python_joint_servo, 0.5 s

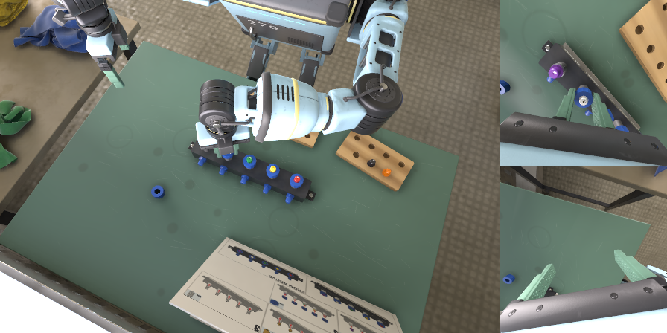R joints 156 68 -98 117 -69 104 -60, 421 -334 991, 0 0 -100, -93 -37 0, 110. L joints 130 8 -83 78 95 -99 -80, 537 -10 922, 0 0 -100, -49 87 0, 30. Torso joints 304. Base. Camera 819 155 1628, -34 -13 -93, -32 95 -1
right.servo_j([2.721, 1.178, -1.714, 2.043, -1.201, 1.807, -1.050])
right.gripper.move(0.110)
left.servo_j([2.276, 0.135, -1.452, 1.368, 1.658, -1.725, -1.388])
left.gripper.move(0.030)
torso.move(0.304)
base.move(0.000, 0.000, 0.000)

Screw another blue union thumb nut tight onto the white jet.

right.servo_j([2.723, 1.179, -1.713, 2.042, -1.199, 1.809, -1.051])
left.servo_j([2.257, 0.130, -1.419, 1.363, 1.632, -1.751, -2.482])
left.gripper.move(0.022)
